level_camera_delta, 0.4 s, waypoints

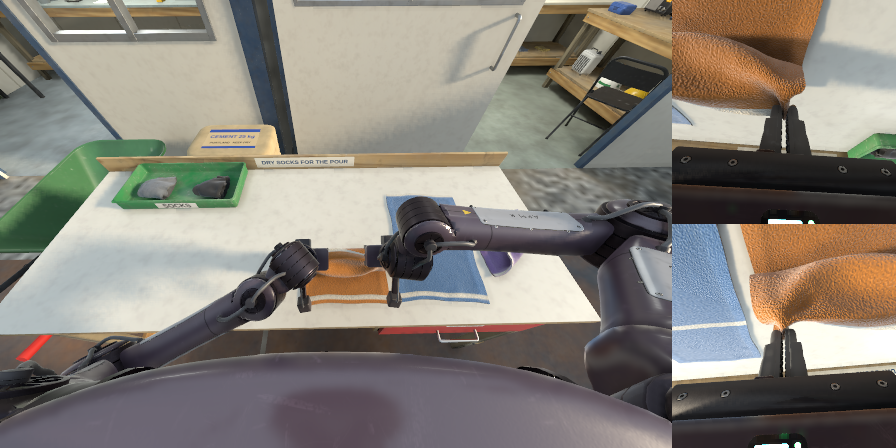R 118 534 285, -3 85 52, -100 -2 -3, 3. L -73 534 276, -1 85 52, -100 1 -2, 4. Base. Head 0 54. Camera 1485, 0 81 58, 100 0 0

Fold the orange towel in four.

R500538461505500499498 L501539460504501500499 B500500500
